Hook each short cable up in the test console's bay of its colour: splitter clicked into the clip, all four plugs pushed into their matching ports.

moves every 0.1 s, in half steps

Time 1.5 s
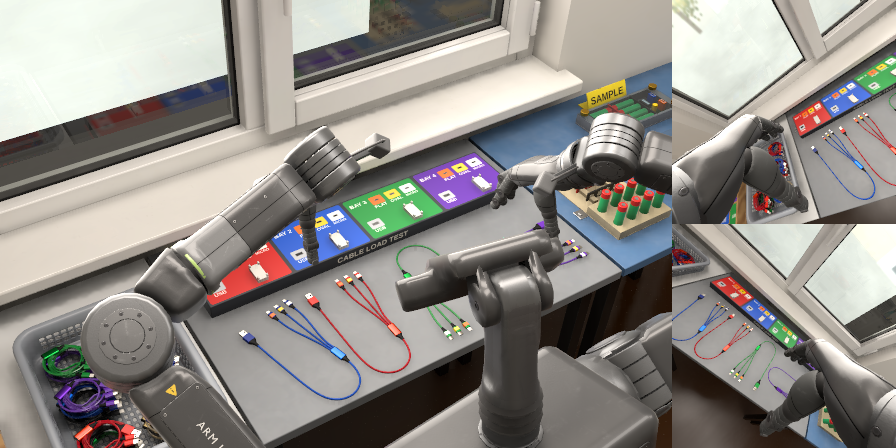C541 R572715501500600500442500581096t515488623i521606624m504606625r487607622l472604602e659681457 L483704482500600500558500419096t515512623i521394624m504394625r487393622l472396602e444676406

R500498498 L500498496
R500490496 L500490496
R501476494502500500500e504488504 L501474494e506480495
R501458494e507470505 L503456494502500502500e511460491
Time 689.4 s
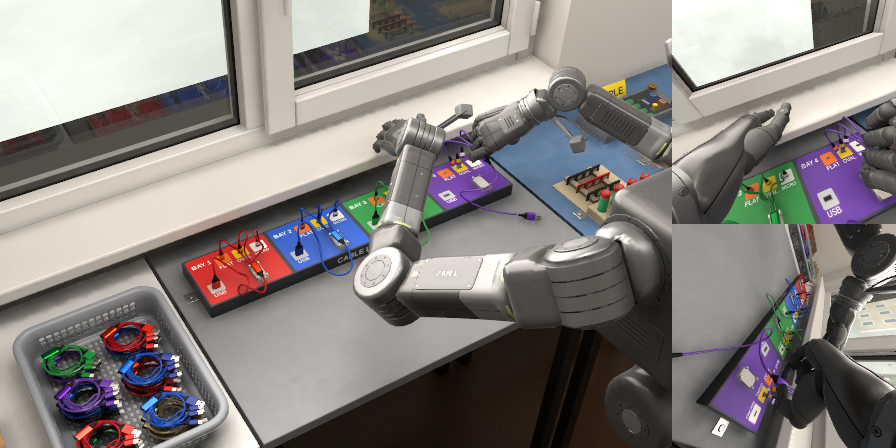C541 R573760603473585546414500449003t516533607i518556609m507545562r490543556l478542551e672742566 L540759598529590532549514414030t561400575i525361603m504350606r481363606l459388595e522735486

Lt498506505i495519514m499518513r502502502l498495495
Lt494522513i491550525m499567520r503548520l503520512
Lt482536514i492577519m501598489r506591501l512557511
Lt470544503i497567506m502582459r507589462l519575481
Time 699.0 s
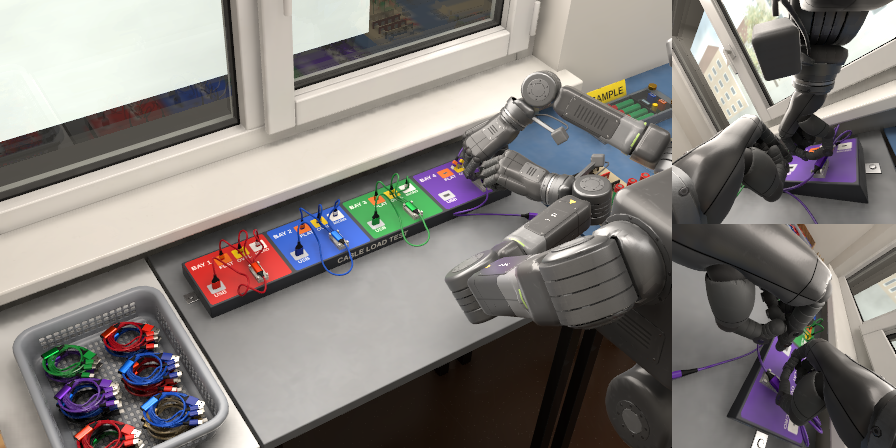C541 R573774603491598517411500454000t517540605i520550606m506544563r490543556l478541551e660738567 L576764589452571551567567469000t521456580i517453624m506457575r490460566l478461559e559748501

Ri506478479 L507528531e517480527
Rr500500499 L502526526e520490516
Ri506477479 L502522518e519496508
R498498498t506526479l500501499 L501514510
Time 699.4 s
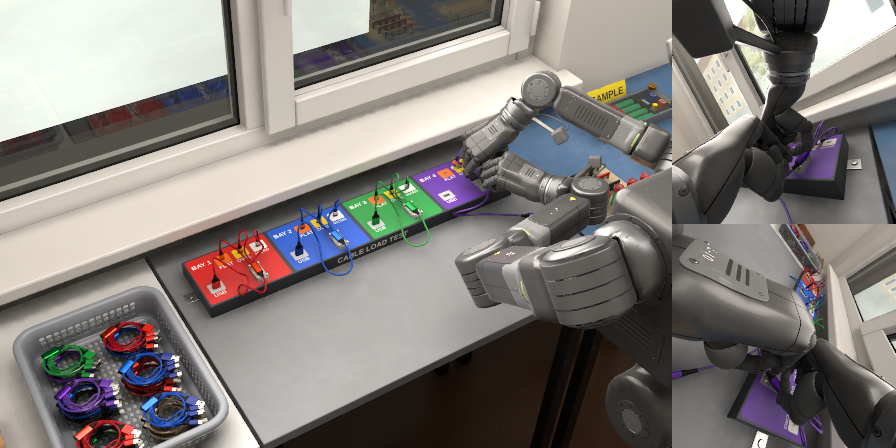C541 R573774603491598517411500454000t517541605i520550607m507545563r490543556l478541551e660738567 L577770595452571551567567469000t521456580i517453624m506457575r490460566l478461559e563745505

R498498498 L501510506
R498498500m500500499 L498506504
Rt505522483i505479483l501500500 L498504502
Rm499500500r500500501l501499501 L500504500
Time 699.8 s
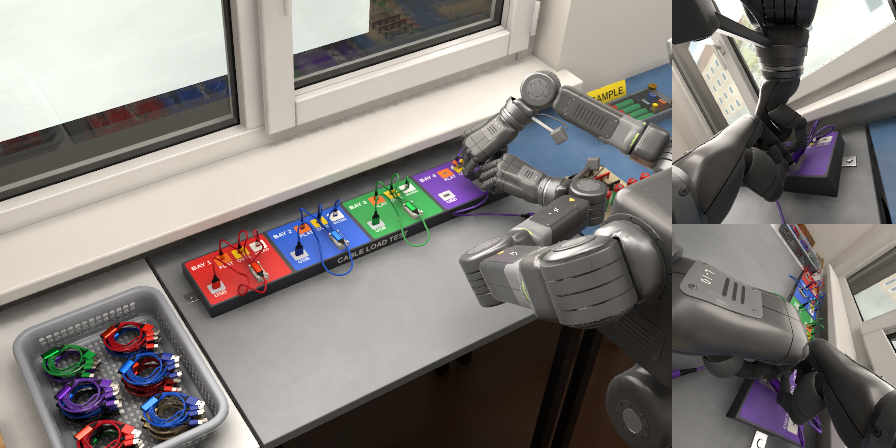C541 R573774603491598516411500454000t517541606i520550607m507545563r490543556l478542551e660738567 L577772597452571551567567469000t521456580i517453624m506457575r490460566l478461559e565745505

Rt505521484i505480484m500500501
R498498498t504518487i504484487m500500502 L498502498i500499500
Rt503515489i503486489m500501500r499500500
Rt503514490i503487490m500501497r499501498l500501498
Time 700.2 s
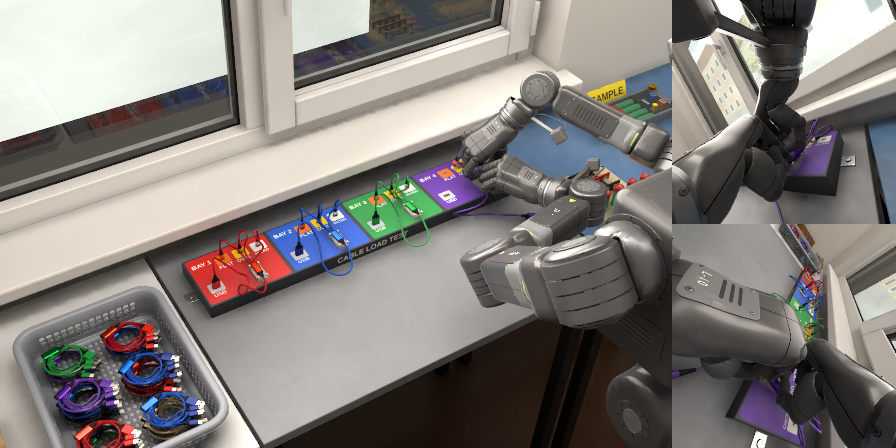C541 R572775603491598516411500454000t516541606i520550607m507545564r490543557l478541551e659738567 L577773597452571551567567469000t521456580i517453624m506457575r490460566l478461559e565745505

Rt503513490i503488490 Li500498501
Rt503511492i503490492r500501498
R500496498t502507494i502494495m500501498r500501498l500501498
R502494500491506495500t501502497i501499498m500501498r500501498
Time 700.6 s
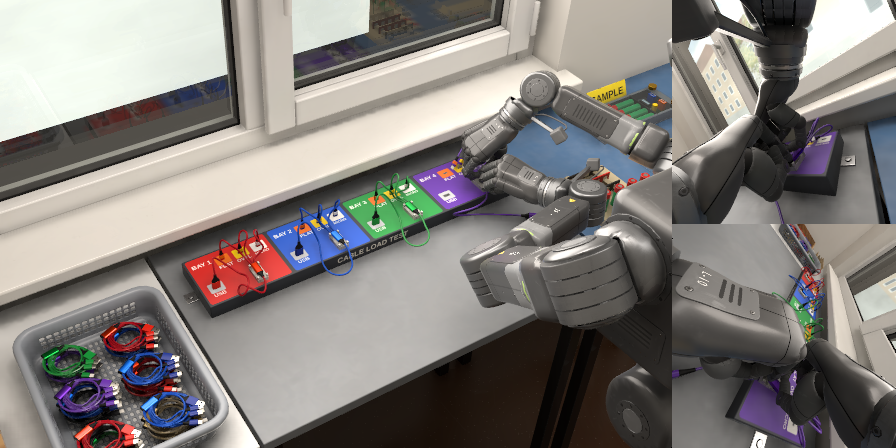C541 R572774603491598516411500454000t517540605i520550607m507546560r490544554l478542549e659738567 L577773597452571551567567469000t521456580i517451625m506457575r490460566l478461559e565745505

R506494501485510491500t501498499i501502500m500500499l500501499
R508496503487508493500t501498500i501502501m500499503r500499502l501499502 L498500498
R508498503m500498506r500499504l501498504 Li499500500
R506500503t501505498i501496498m500498507r500498505l501498505
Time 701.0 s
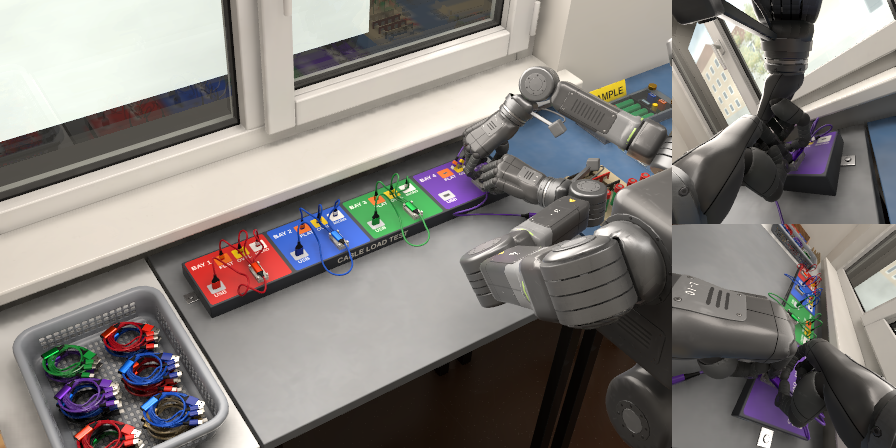C541 R574774604496599509409500458000t517538605i520552607m507546561r490543555l478542549e658736568 L577773597452571551567567469000t521456580i517451625m506457575r490460566l478461559e565745505

R502504500t503516490i503486489r500499504
R500506498t504524481i504479480m500500501r500500501 Li500501500
R500506498t504520485i504483485m500500497r500501497l500501498
R498504498t503516489i504486489r500501497
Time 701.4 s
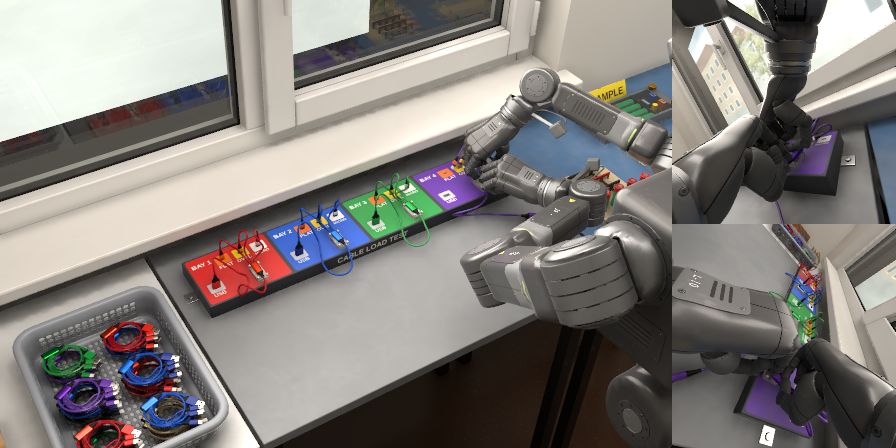C541 R574775604495599509409500458000t517541604i520550606m507544565r490542558l478541553e658737568 L577773597452571551567567469000t521456580i517451625m506457575r490460566l478461559e565745505

R496504498t502511492i503490492m500500497 L496500500i500502499
R494504499t502506495i502494495m500501497r500501498l500501498
R492506499t503516489i504486489m500501498 L496500502i500503499
R492506497t505524482i506479481m500501500 Li499499500
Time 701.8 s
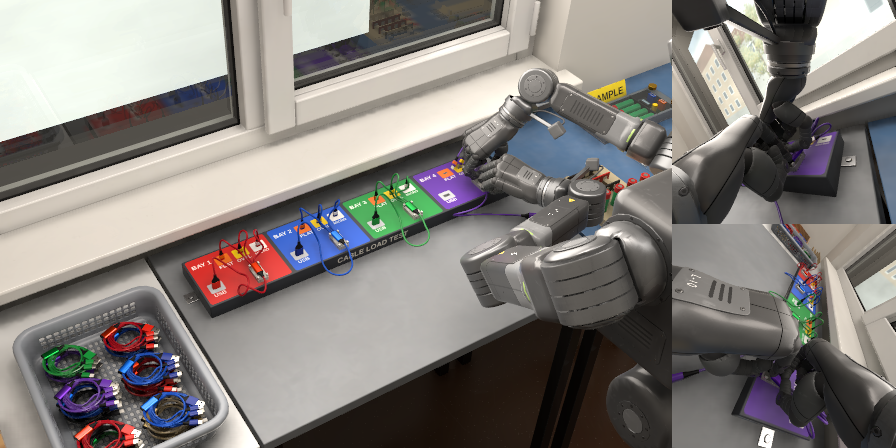C541 R574775604495599509409500458000t517540603i520550605m507545562r490543555l478542550e657736568 L577773597452571551567567469000t521456580i517451625m506457575r490460566l478461559e565745505

R494506497i506479482l501500501 Li499500500
R494506497r500500501 L498502500i500501500
Rt505524482i506478481 Li500499500
Li500502500
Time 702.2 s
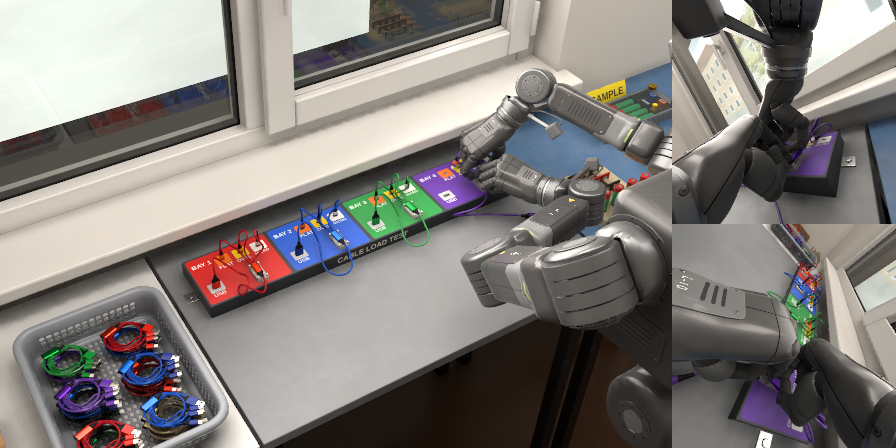C541 R572775604495599509409500458000t517541604i520550606m507545562r490544556l478542551e656736568 L577773597452571551567567469000t521456580i517452625m506457575r490460566l478461559e565745505

Rt506525481i506477480 L496502500i500502499
R500508498
Li500503499
Rt506525481 L498502500
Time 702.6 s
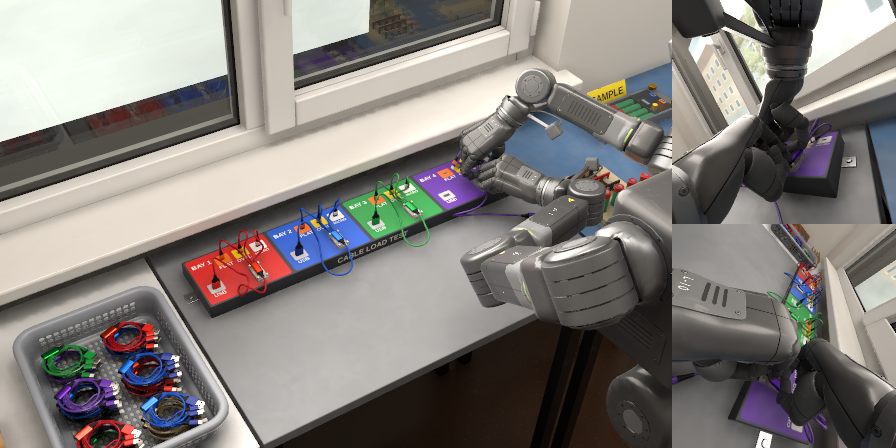C541 R572775604495599510409500458000t517541604i520550606m507545562r490544556l478542551e656736568 L576773597452571551567567469000t521456580i517452624m506457575r490460566l478461559e565745505

R500504498t505523484i505479483m500500501r500499500l501499501
R500496498t503510495i502493493m500500504r500498504l500500502 Li500502499
R502490498t501493501i499510500m500499506r500498507l501497505
R505488493498500498500t501485503i498517501m500499506r500498508l500498504 Li500501500
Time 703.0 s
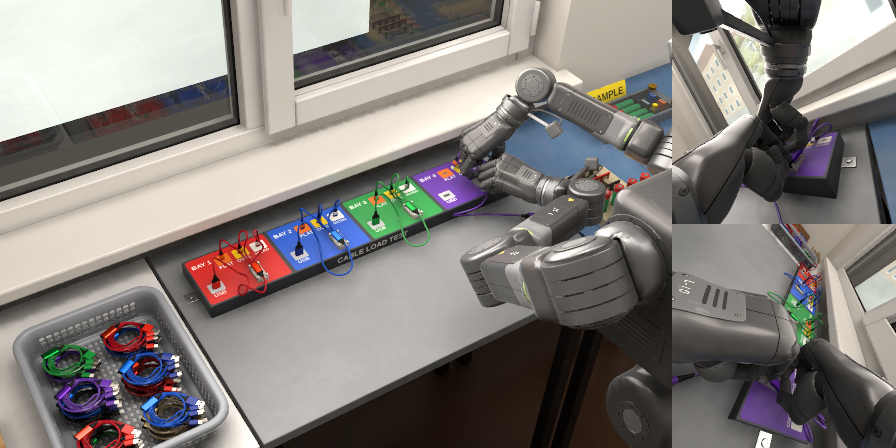C541 R572775604496599509409500458000t517542604i519552606m507545566r490542560l478541553e657736568 L576773597452571551567567469000t521456580i517453624m506457575r490460566l478461559e565745505

R509488493m500499504l500499503
R508494495r500499503l500500502
Rt500497499m499500505r500500502
R502500498l500500502
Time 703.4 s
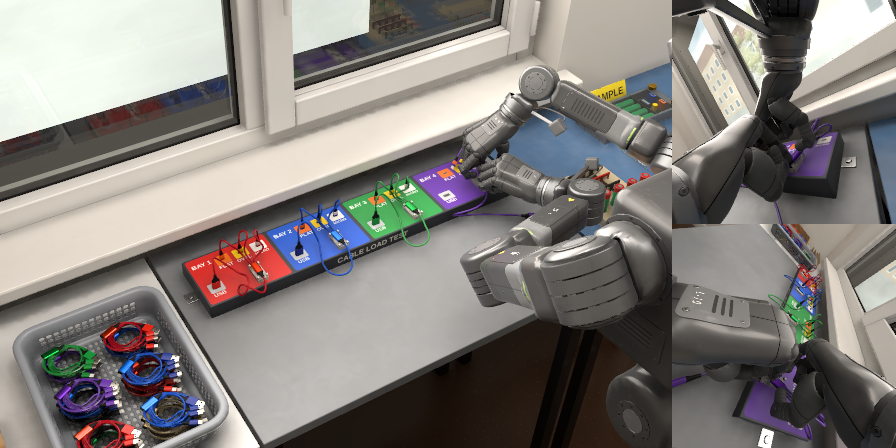C541 R574774603496600508409500458014t518527607i517567608m506544570r490540565l479540557e658736568 L576773597452571551567567469000t521456580i517453624m506457575r490460566l478461559e565745505

R500502498m500500504
R500504498l500500502
R500506498
R500506498
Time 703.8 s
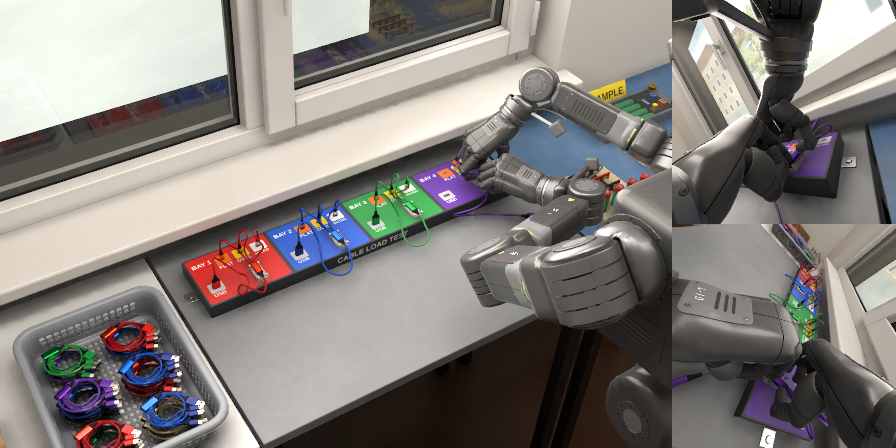C541 R574775603496600508409500458014t518527606i517567608m506544574r490540566l478540559e658737568 L576773597452571551567567469000t521456580i517453624m506457575r490460566l478461559e565745505

R498506498l501499501
R498504498
R500504498
hold
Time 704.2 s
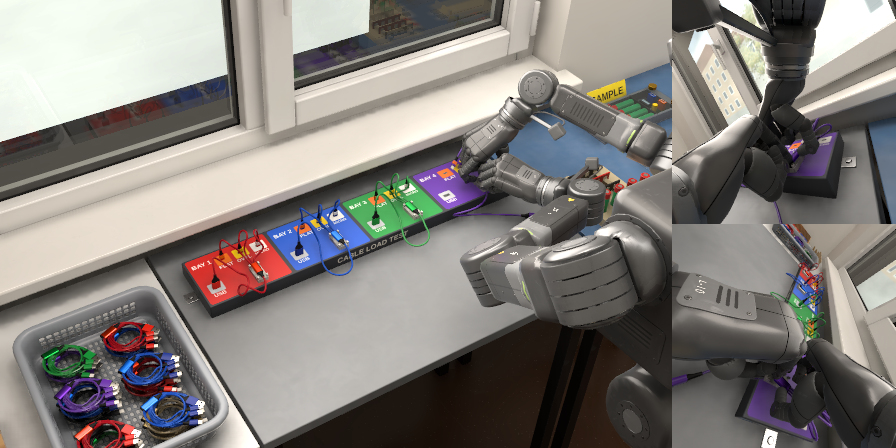C541 R574776603496600508409500458014t518527606i517567608m506544574r490540566l479539560e658737568 L576773597452571551567567469000t521456580i517453624m506457575r490460566l478461559e565745505

hold
hold
R496498496
R494498497498496500500
R493498495500492500500 Li500500499
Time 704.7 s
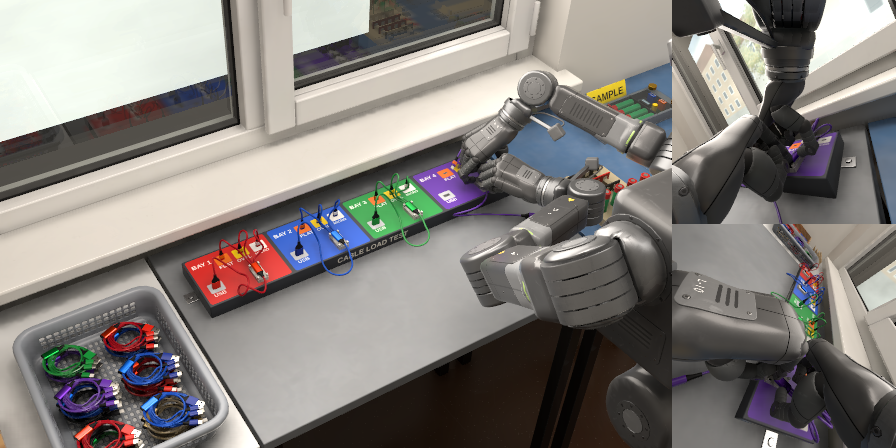C541 R574776603496600508410500457014t518527606i517567608m506544574r490540566l479539560e657737568 L576773597452571551567567469000t521456580i517453624m506457575r490460566l478461559e565745505

R494498497500492500500
R493498495500492500500 Li500502499
R493500495500490500500 Li500502500
R493500495500492500500
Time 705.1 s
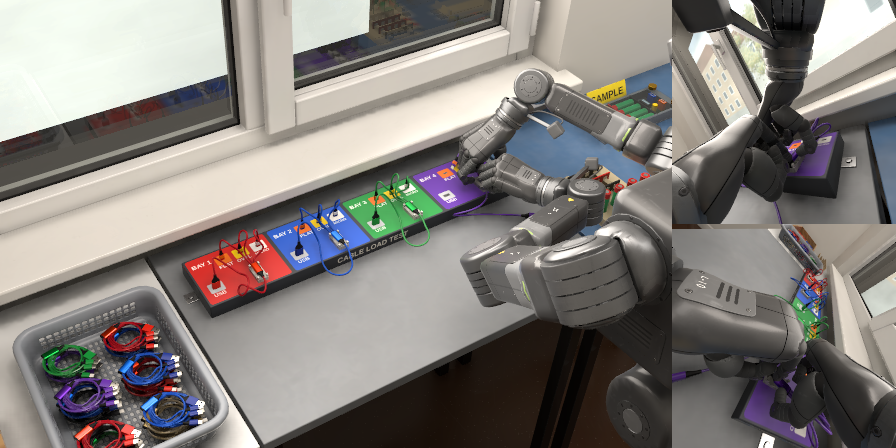C541 R573776602496600508412500452014t518526606i517567608m506544574r490540566l479539560e655736568 L576773597452571551567567469000t521456580i517451625m506457575r490460566l478461559e565745505

R493500495500494500500t499501500 Li501505498
R495498494 Li501504498
hold
Li501505498
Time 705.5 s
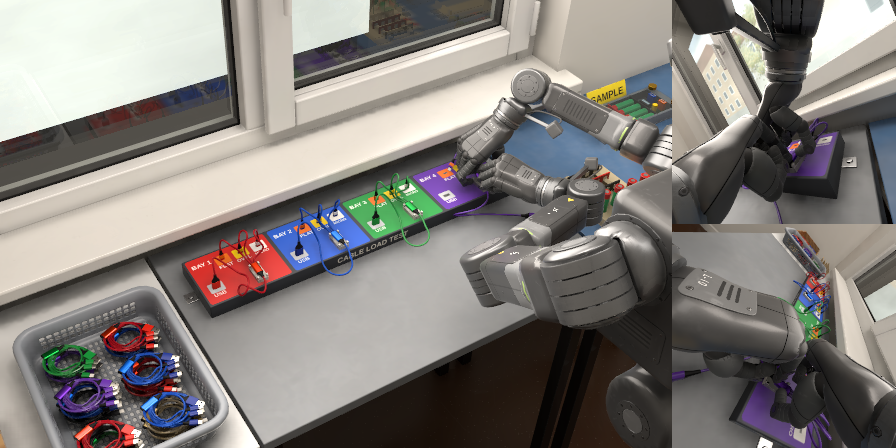C541 R572776602495600507414500449015t517526607i517567608m506544574r490540566l479539560e654735568 L576773597452571551567567469000t521456580i517452624m506457575r490460566l478461559e565745505

R498498498
Li501506498
Li501508497
Rt500502500 Li501509496
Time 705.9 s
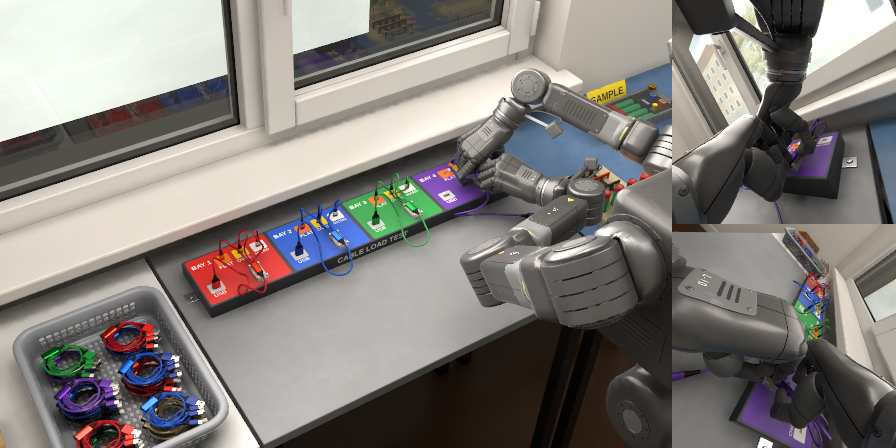C541 R572776602495600507414500449015t517526607i517567608m506544574r490540566l479539560e654735568 L576773597452571551567567469000t521456580i517452624m506457575r490460566l478461559e565745505

hold
R498498498 L502502500i502510496
R496498498 L504502500i502509496
Rt500503499 L506504501i502510496
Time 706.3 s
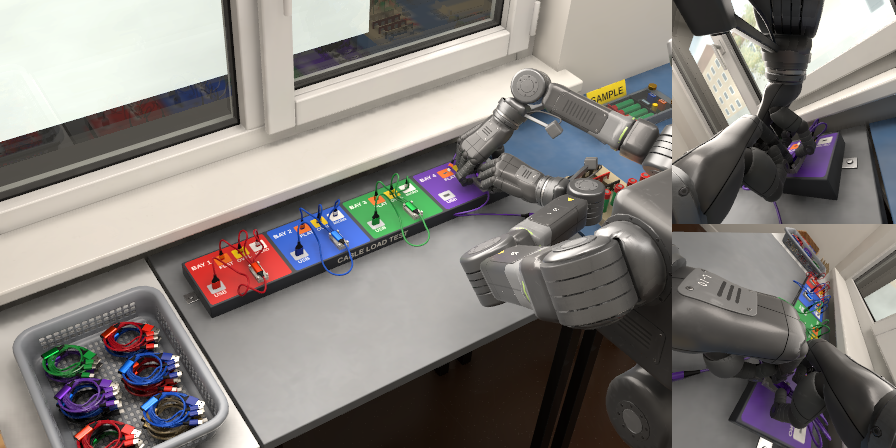C541 R572776602495600507414500449015t517526607i517567608m506544574r490540566l479539560e654735568 L576772597452571551567567469000t521456580i518454624m506457575r490460566l478461559e565745505

R496498498 L506504501i502511495
Li501511495
R496498498 L504504500
Rt500504499
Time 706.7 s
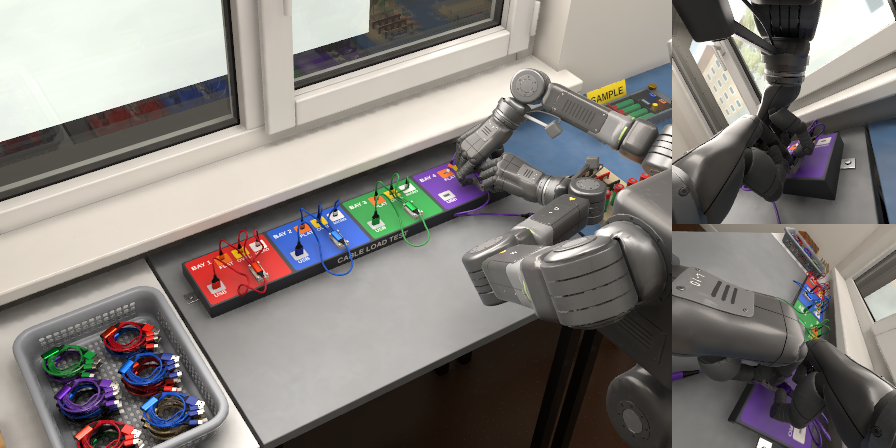C541 R572777602495600507414500449015t517526607i517567608m506544574r490540566l479539560e654735568 L577772598452571551567568469000t521456580i519456623m506457575r490460566l478461559e566745505

hold
Li500507496
Li500505497
L498504498
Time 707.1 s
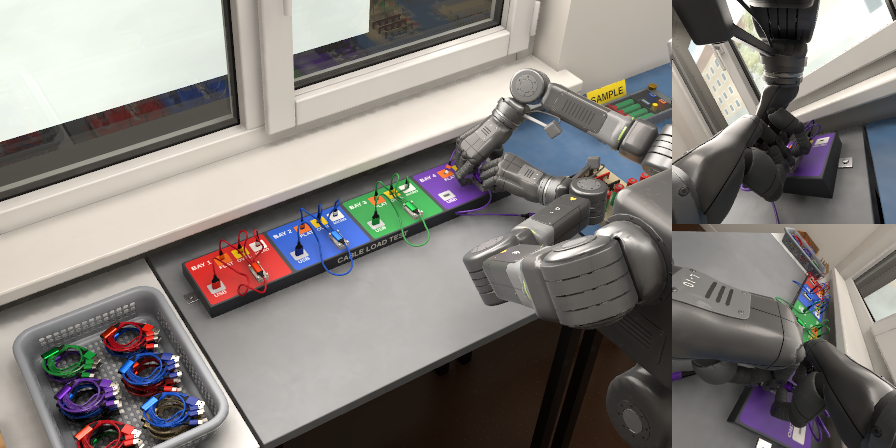C541 R571777602495600507414499449013t517528606i517567608m506544574r490540566l479539560e653735568 L577773598452571551567567469000t521456580i520461620m506457575r490460566l478461559e566745505

Li499503499
Li499500500
hold
Li500502499
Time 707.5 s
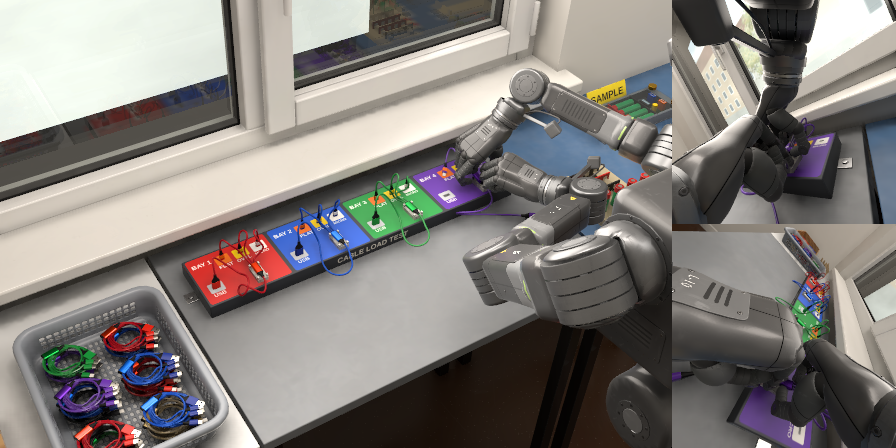C541 R571776602495600507414500449012t517529606i517567608m506544574r490540566l479539560e653735568 L577772598452571551567567469000t521456580i519460621m506457575r490460566l478461559e566745505

Rt499500500 Li499500500
Rt500499500 Li499500500
Li499499500
Rt500499500
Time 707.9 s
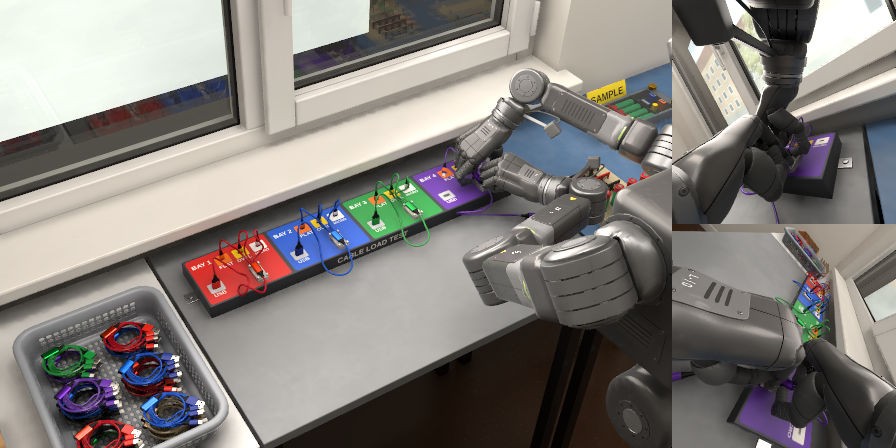C541 R571776602495600507414500449013t517528606i517567608m506544574r490540566l479539560e653735568 L577772598452571551567567469000t521456580i518459622m506457575r490460566l478461559e566745505

Rt500499500
hold
hold
hold
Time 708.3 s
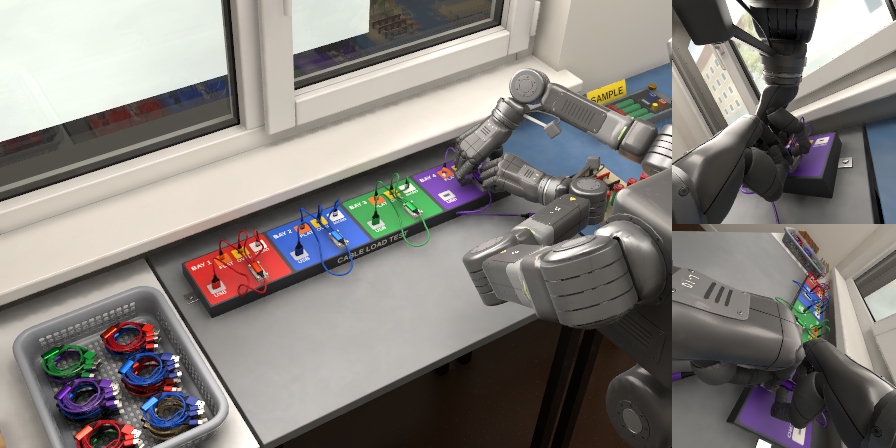C541 R571776602495600507414500449013t517527606i517567608m506544574r490540566l479539560e653735568 L577773598452571551567567469000t521456580i518458622m506457575r490460566l478461559e566745505

hold
hold
Ri500499500 L498502496i499501499
R500496498502504500500t500501500i500498499 L497494494
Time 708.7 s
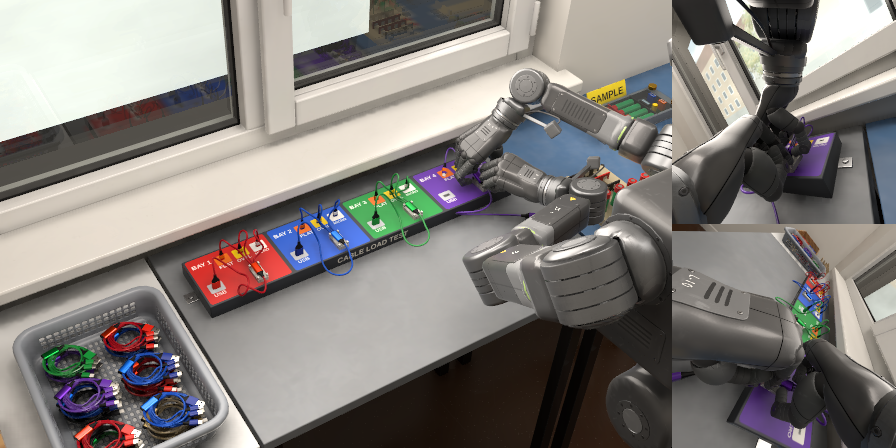C541 R571776602495600507414500449013t517527606i517567608m506544574r490540566l479539560e653735568 L577773598452571551567567469000t521456580i518458622m506457575r490460566l478461559e566745505

R502492498504508502500t501504499i501496498m500500498r500500498l500500498 L499486494i500502499
R502492498509508505500t500501500i500499500m499500500r499500500l500500499 L501482492
R502490498511508507500t500503499i500498499m500500499r500500499 L505482491i499497502
R502492496511508505500t500499501i499501501m500500501r500500501l500500501 L505484489i498493503
